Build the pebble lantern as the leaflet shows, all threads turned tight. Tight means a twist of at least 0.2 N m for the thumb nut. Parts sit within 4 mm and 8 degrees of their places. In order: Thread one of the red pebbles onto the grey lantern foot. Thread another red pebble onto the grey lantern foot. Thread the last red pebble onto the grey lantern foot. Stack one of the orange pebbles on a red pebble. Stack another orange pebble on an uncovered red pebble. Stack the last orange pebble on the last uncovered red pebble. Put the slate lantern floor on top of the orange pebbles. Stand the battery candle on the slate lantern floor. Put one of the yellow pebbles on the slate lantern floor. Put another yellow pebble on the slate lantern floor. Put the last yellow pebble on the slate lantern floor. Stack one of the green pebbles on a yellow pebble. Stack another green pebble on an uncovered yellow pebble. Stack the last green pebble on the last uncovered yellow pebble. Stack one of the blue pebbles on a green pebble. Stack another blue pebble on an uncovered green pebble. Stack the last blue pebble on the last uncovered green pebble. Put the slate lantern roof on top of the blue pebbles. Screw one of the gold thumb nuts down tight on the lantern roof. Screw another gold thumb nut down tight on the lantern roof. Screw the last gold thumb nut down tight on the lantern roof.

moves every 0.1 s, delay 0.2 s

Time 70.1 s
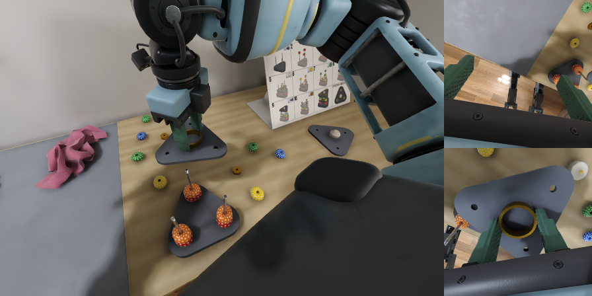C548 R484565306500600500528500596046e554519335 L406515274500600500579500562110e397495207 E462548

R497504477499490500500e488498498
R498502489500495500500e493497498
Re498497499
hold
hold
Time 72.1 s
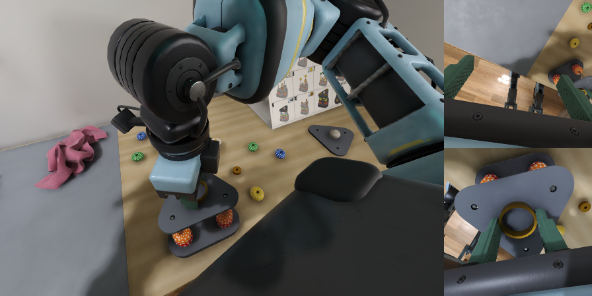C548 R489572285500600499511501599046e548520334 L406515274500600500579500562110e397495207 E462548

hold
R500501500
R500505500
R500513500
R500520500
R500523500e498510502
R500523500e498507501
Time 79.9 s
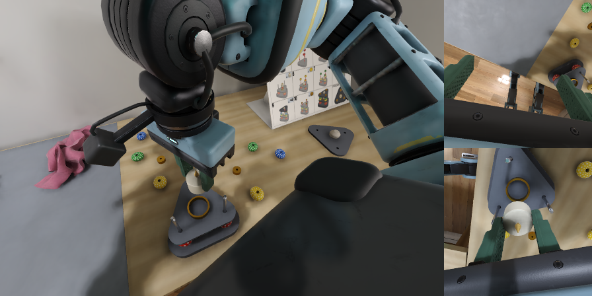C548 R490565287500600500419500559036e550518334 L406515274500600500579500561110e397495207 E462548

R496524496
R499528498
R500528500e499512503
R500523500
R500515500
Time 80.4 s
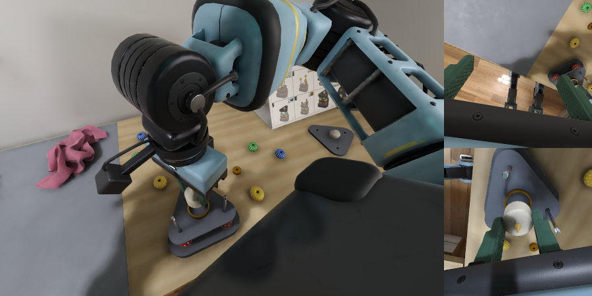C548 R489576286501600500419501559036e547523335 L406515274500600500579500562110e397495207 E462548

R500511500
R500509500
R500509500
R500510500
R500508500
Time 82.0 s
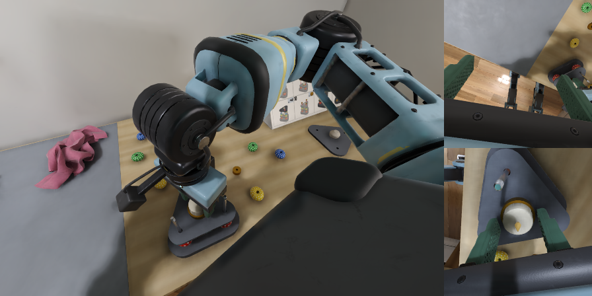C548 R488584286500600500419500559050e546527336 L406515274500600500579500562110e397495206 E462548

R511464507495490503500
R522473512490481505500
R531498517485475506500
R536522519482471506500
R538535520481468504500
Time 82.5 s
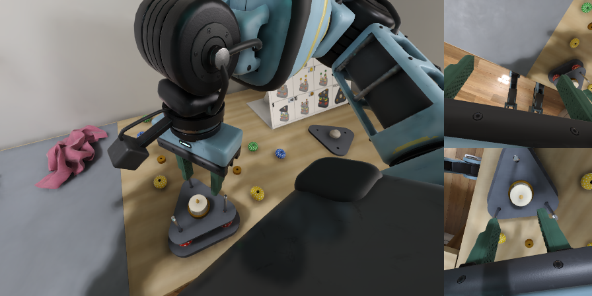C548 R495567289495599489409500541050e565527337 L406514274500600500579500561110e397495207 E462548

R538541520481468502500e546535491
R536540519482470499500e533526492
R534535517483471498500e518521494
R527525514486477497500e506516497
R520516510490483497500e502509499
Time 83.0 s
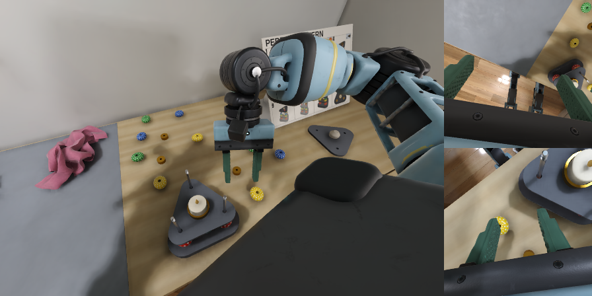C548 R516586300508588454401501485050e588546334 L406514274500600500579500562110e397495207 E462548

R511509505495490498500
R503503502
hold
R500500500
hold
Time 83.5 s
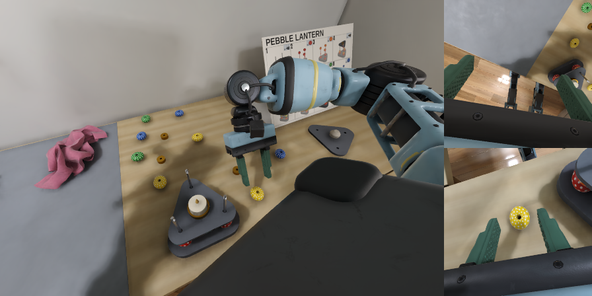C548 R523593304521582446407500464050e588549333 L406514274500600500579500562110e397495207 E462548

R501506499500501500500
R503515496500503500500
R504522494500505500500
R504525494500505500500
R502523496500503500500
R501518498
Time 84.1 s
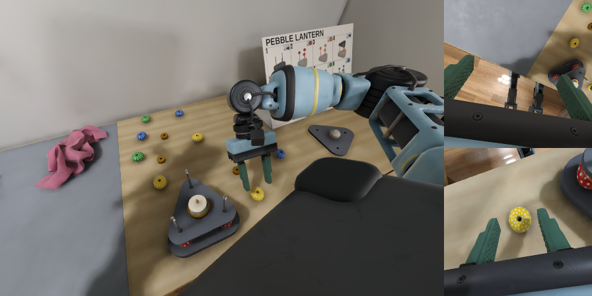C548 R524600302518581445405500469050e591552332 L406514274500600500579500561110e397495207 E462548

R500510500
hold
R500500500
hold
R500500500500501500460
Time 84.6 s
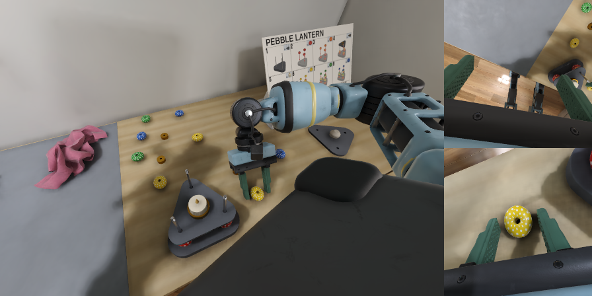C548 R524606301517582445405500470050e591554331 L406514274500600500579500562110e397495207 E462548

R500500500500501500460
R500500500500500500460
R500500500500500500490
R500500500500500500490
R500494500500500500490
R499485500
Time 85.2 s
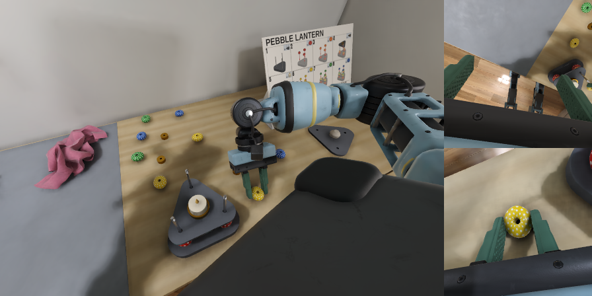C548 R525606301517582445404500471034e591554331 L406514274500600500579500562110e397495207 E462548

R497473499500501500500e500488502
R495463498500503500500e500485502
R492456497500504500500e496484503
R489453495500506500500
R481457491500510500500
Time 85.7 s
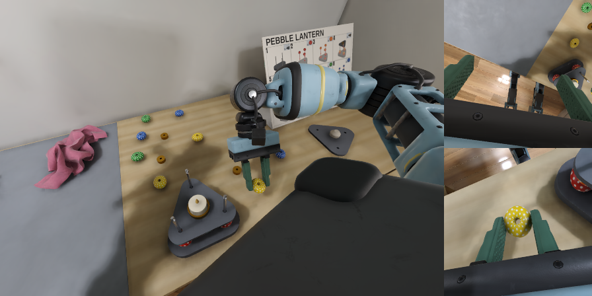C548 R522590300515582444403500475034e591547332 L406514274500600500579500562110e397495207 E462548

R473465488500515500500
R468472486499518500500
R468476486499518500500
R475480489500514500500e486487503
R484484493500509501500
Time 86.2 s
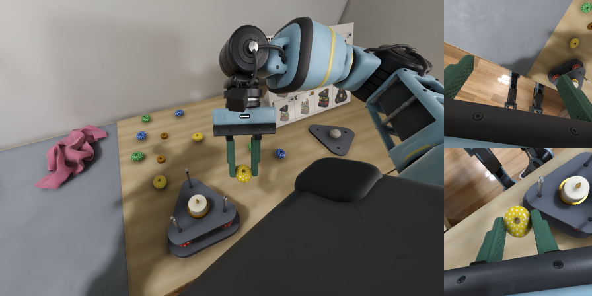C548 R508571294499582442400501502034e583541335 L406514274500600500579500562110e397495207 E462548

R492490496500505501500
hold
hold
hold
R499500491
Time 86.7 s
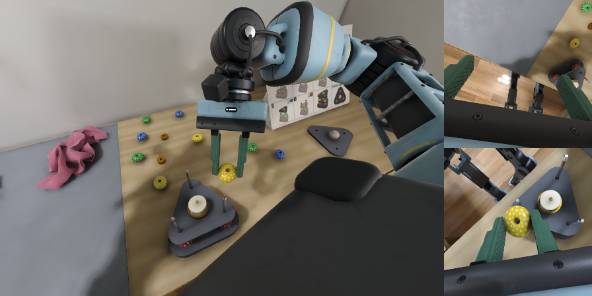C548 R503568292494582443401500511034e581539336 L406515274500600500579500562110e397496206 E462548

R498501483
R497502482
R498503486
R498504490
R499506495
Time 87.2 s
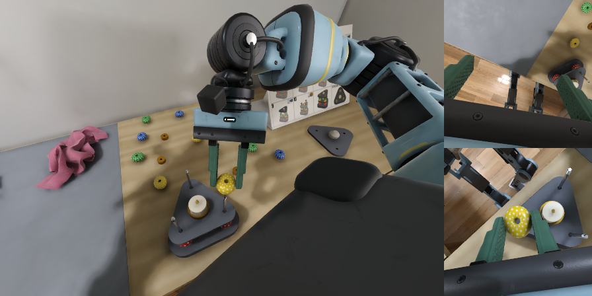C548 R503568286494582443401500511034e579539336 L406515274500600500579500561110e397496207 E462548

R500508498
R500509499
R500510500
R500512501
R500519500
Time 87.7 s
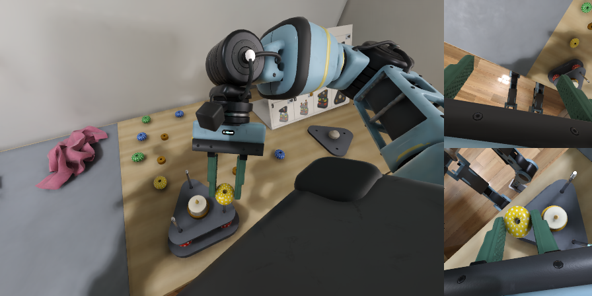C548 R502573283494582443401500511034e578541337 L406515274500600500579500561110e397496207 E462548

R500527500
R501531500e502511499
R501530500e501509499
R500521500
R500511500
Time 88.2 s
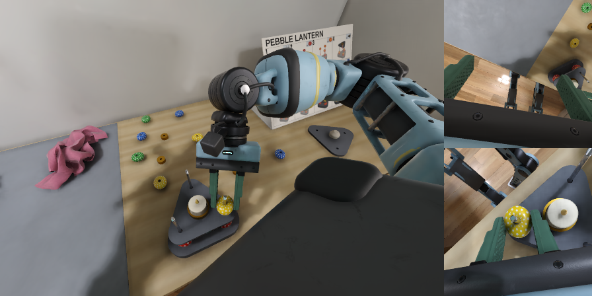C548 R502586283494582443401500511034e579546336 L406515274500600500579500562110e397495207 E462548

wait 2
R500500500
hold
R500500500500500500510
R500500500500500500508
hold
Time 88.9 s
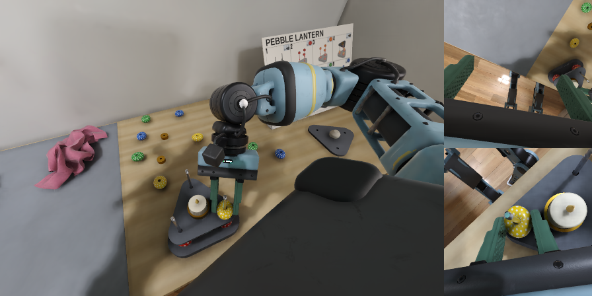C548 R502589283494582443401500511034e579548336 L406515274500600500579500561110e397495207 E462548

hold
R500499501
R501494509
R501489519501501500500
R498488531503506499500
R494491543506512498500
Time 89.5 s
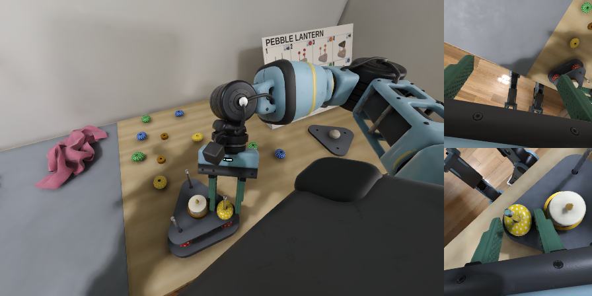C548 R503587286494582443401500511042e581546336 L406515274500600500579500562110e397495207 E462548

R487500553511520497500
R481508560515528495500e501490500
R479511564517532492500e490490503
R479512565516532491500e481492505
R479512564515532489500e473494506
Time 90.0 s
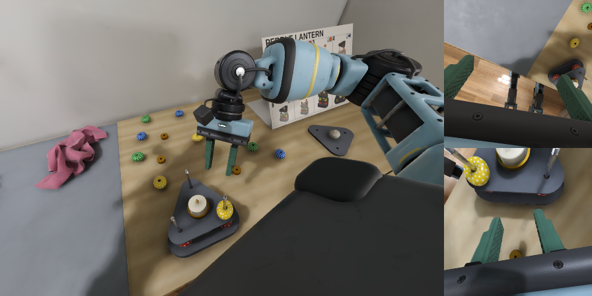C548 R497587310484590460408501540042e583543335 L406515274500600500579500561110e397496207 E462548

R479510564514532488500e465492506
R481510558512529487500e461492505
R484510550509525488500e460494503
R487507537506519491500
R492505524504513494500
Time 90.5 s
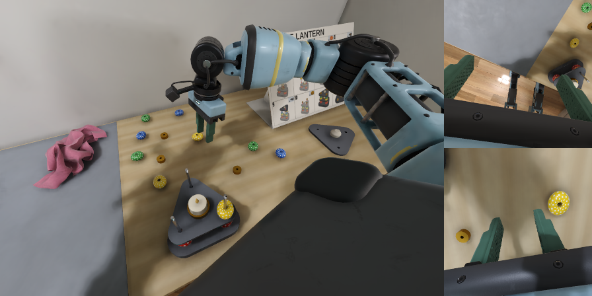C548 R486592347493600494450501587042e564537338 L407514274500600500579500562110e397495207 E462548

R497503512503506497500
hold
hold
R499500500500500500500
hold
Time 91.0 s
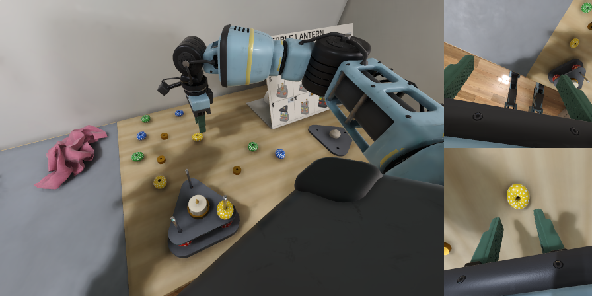C548 R483594356500600500465500594042e558538338 L406514274500600500579500562110e397495207 E462548

hold
R497509499500498500507
R493518499500496500500
R492523499500496500500
R493525499500496500500
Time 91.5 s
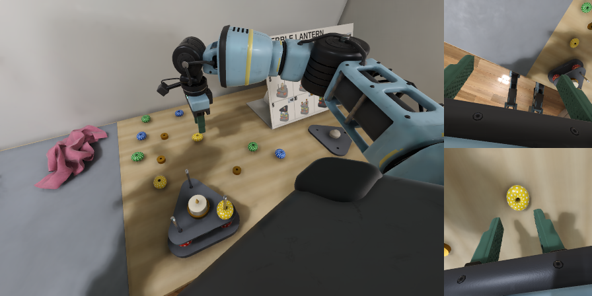C548 R482597356500600500463500593049e556540338 L406514274500600500579500562110e397495207 E462548

R495521499
R499514500
R500507500
hold
hold
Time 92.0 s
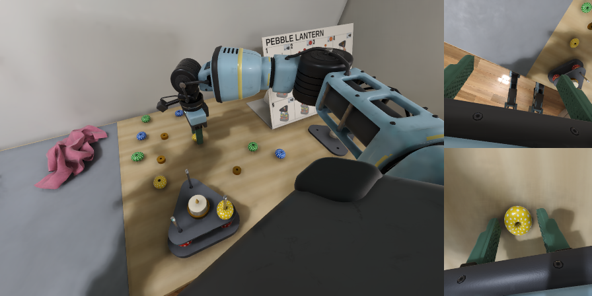C548 R479607355500600500459500591049e553544338 L406514274500600500579500562110e397495207 E462548

hold
R500500500500500500460
R500500500500500500460
R500500500500500500460
R500500500500500500490
R501494499500500500490
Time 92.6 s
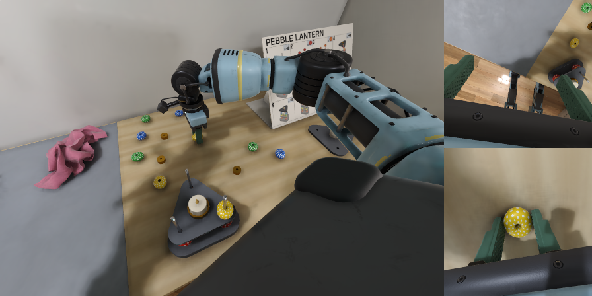C548 R479607355500600500459500591034e553544338 L406514274500600500579500561110e397495207 E462548

R501484496500500500490
R502474486
R506467471
R508464462
R509462459e510478499
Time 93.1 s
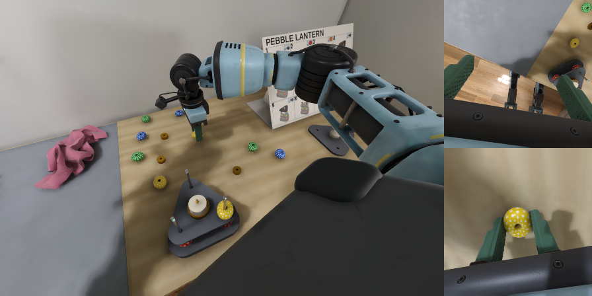C548 R480599351500600500459500591034e557540338 L406514274500600500579500562110e397495206 E462548

R508460459
R508458460
R509458459
R509461457
R509469454
